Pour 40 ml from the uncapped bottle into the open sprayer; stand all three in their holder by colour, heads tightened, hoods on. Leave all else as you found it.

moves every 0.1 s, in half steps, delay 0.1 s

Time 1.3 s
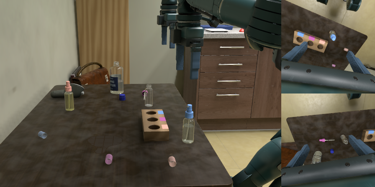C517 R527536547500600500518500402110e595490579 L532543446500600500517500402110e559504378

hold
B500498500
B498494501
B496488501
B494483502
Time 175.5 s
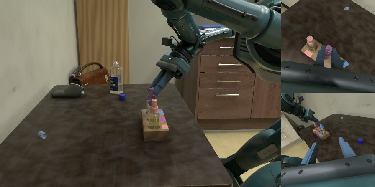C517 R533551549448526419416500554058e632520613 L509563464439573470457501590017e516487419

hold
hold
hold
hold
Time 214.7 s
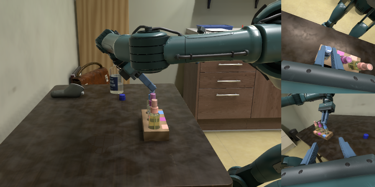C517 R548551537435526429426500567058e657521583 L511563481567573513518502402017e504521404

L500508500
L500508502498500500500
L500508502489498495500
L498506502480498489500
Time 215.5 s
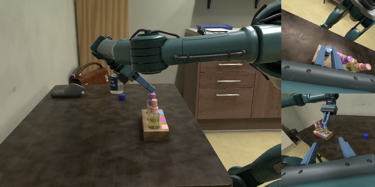C517 R548551537435526429426500567058e657521583 L510565481576564508519489402017e504523411

L499506496520500483500
L501506496525500490500
L501506496527500502500
L504506497524500511500
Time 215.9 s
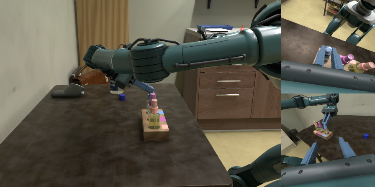C517 R548551537435526429426500567058e657521583 L510565481583553515518499402017e505528410

L504506499517498520500
L504506499510498525500
L502506502498498527500
L503506504489500524500
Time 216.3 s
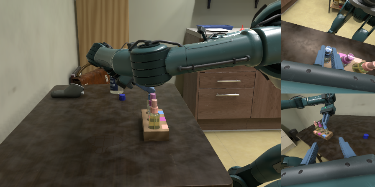C517 R548551537435526429426500567058e657521583 L510565480576560522518513403017e505527402

L501506504482500517500
L501506504479498509500
L498506502478498499500
L498506500481498493500
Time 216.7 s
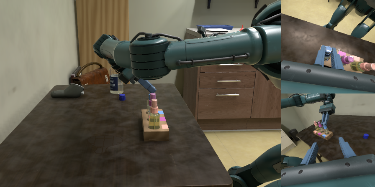C517 R548551537435526429426500567058e657521583 L511565481570570516518505402017e505524404

L498506500496500486500
L498506498512500486500
L500506498513500490500
L500506498505500495500
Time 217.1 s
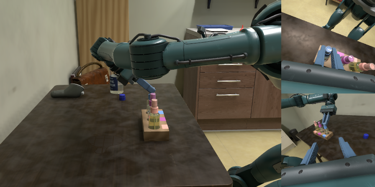C517 R548551537435526429426500567058e657521583 L510566481575565514518500402017e505525407

hold
hold
hold
hold
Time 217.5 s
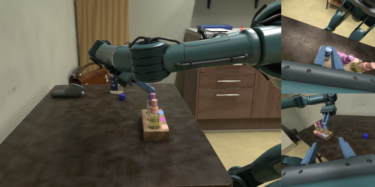C517 R548551537435526429426500567058e657521583 L510566481576563516518502402017e505526407

hold
hold
hold
hold
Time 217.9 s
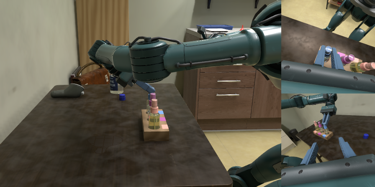C517 R548551537435526429426500567058e657521583 L510566481576563516518502402017e505526407

hold
hold
hold
hold
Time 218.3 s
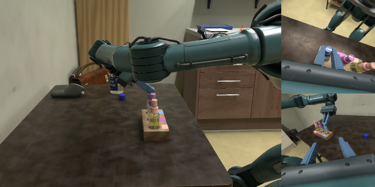C517 R548551537435526429426500567058e657521583 L510566481576563516518502402017e505526407

hold
L500508500
L500512500
L502514498
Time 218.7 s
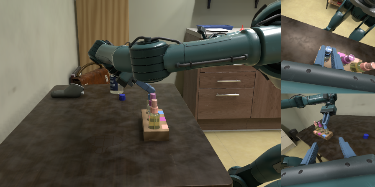C517 R548551537435526429426500567058e657521583 L510566481576563516518502402017e505527407

L502514498
hold
L500506500e500494500
L500500498e498488500
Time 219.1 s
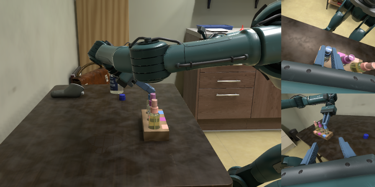C517 R548551537435526429426500567058e657521583 L510566481577562516518503402017e505527407

L500496500e500492498
L500492500
L500492500
hold
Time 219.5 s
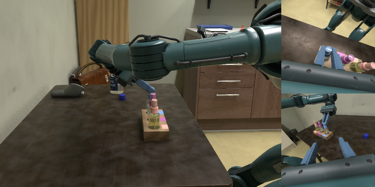C517 R548551537435526429426500567058e657521583 L510565481576563515518502402017e505525406

hold
hold
hold
hold
